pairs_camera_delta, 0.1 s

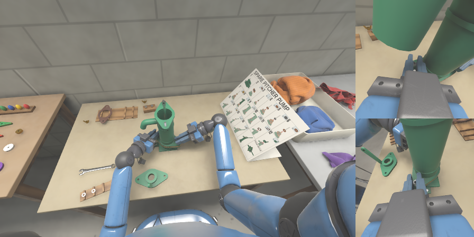R 2 111 732, -86 44 24, -21 -76 62, 12. L -114 76 761, 45 -43 79, 88 36 -30, 12. Base. Camera 716, 0 -63 -78

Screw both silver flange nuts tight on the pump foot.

R: position x=+0 y=-1 z=+1 rotation rx=+0.0 ry=+0.5 rz=+0.6 grip=-3 | L: position x=+0 y=+0 z=+0 rotation rx=+0.0 ry=+0.2 rz=+0.2 grip=-3 | base forward=+0 left=+0 turn_left=+0.0
